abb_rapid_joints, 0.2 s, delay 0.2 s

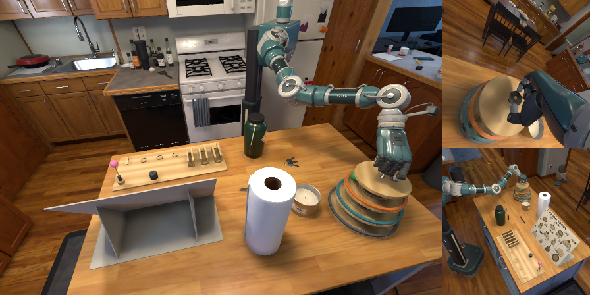R joints 62 46 -27 52 18 -82 50, 650 -575 198, 1 -1 -100, 44 -90 2, 18, tips 16 23 107, 17 69 108, 6 44 68, -10 42 60, -22 40 54. Torso joints 816. Base. Camera 495 -1195 667, -46 62 -64, 82 57 -4
MoveAbsJ [61.6,45.7,-27.0,51.5,17.8,-81.5,49.9], vmax, fine, tool0;
g_MoveTo 18.0;
Set_thumb [16.5,23.1,107.1];
Set_index [17.3,68.6,108.1];
Set_middle [6.1,43.8,67.5];
Set_ring [-9.9,41.8,59.9];
Set_little [-21.8,40.4,54.3];
Set_torso [815.6];
Set_base [0.0,0.0,0.0];

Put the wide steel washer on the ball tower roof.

MoveAbsJ [61.2,45.5,-26.6,50.8,18.2,-80.7,50.0], vmax, fine, tool0;
g_MoveTo 14.1;
Set_thumb [16.7,24.4,106.0];
Set_index [17.9,64.7,106.5];
Set_middle [6.1,43.9,67.1];
Set_ring [-10.0,41.8,59.4];
Set_little [-21.6,40.3,54.4];
